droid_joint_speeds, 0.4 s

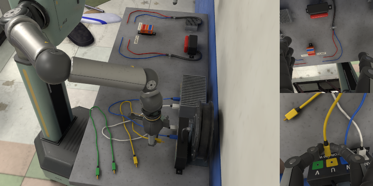R joints 107 40 -124 82 -62 15 39, 624 -302 927, 8 6 -99, -8 100 5, 5, tips 0 -12 143, 23 103 128, 0 11 145, -23 103 128. L joints -30 143 38 96 -79 43 -138, 519 326 1192, 0 0 -100, 0 -100 0, 126, tips 0 76 145, 23 -74 147, 0 -74 147, -23 -74 147. Torso joints 746. Base. Camera 797 -947 1899, -23 64 -73, 94 35 1

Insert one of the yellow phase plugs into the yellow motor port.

[-0.18, -0.21, -0.02, -0.40, 0.11, 0.13, -0.39, 1.00, 0.000, 0.000, 0.000, 0.000, 0.000, 0.000, 0.000, 0.000, 0.000, 0.000, 0.000, 0.000, 0.01, -0.01, 0.00, 0.01, 0.00, 0.00, 0.01, 0.00, 0.000, 0.000, 0.000, 0.000, 0.000, 0.000, 0.000, 0.000, 0.000, 0.000, 0.000, 0.000, 0.000, 0.000, 0.000, 0.000]
